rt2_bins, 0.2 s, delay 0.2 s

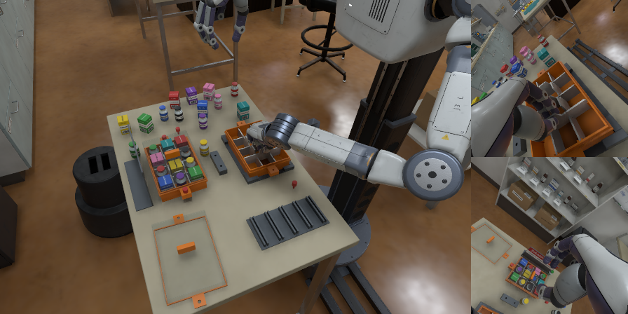R 520 11 461, 0 0 -100, 100 0 0, 35, tips 15 22 124, 24 72 125, 6 72 125, -10 40 66, -21 39 60. L 385 -13 66, -2 -11 -99, 9 99 -11, 0, tips 14 -39 123, 24 -53 125, 5 -52 125, -10 -43 56, -22 -42 51. Base. Camera 769 579 761, -30 -62 -72, -90 43 0

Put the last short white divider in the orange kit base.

0 128 128 128 128 128 128 163 128 128 128 128 128 128 128 128 128 128 128 128 128 128 128 128 128 124 128 128 128 255 128 128 128 128 128 128 128 128 128 128 128 128 128 128 128 128 128 128
